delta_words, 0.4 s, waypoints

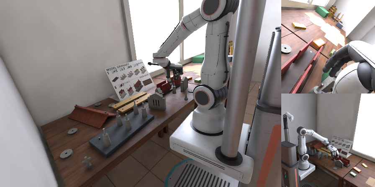R 221 343 1033, 17 97 19, 67 -25 70, 51, tips 21 30 177, 34 102 178, 9 102 178, -14 57 93, -30 56 85. Base. Camera 1255, -5 38 92, 99 13 0

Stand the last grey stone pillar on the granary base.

R down 40 away 1 close 14t500508500i500493500m500491500r500500500l500500500 B500500500
